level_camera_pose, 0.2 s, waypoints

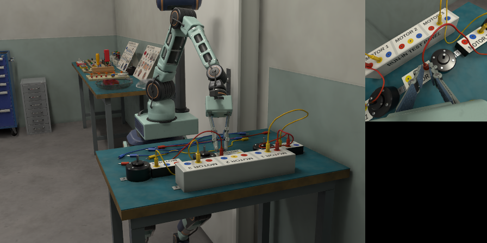R 123 445 1312, 0 78 -62, -100 0 1, 18. Base. Camera 1333, -1 26 97, 100 2 0
R531611578500578438400500501018 B500500500

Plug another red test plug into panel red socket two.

R529605579499580441400496497018
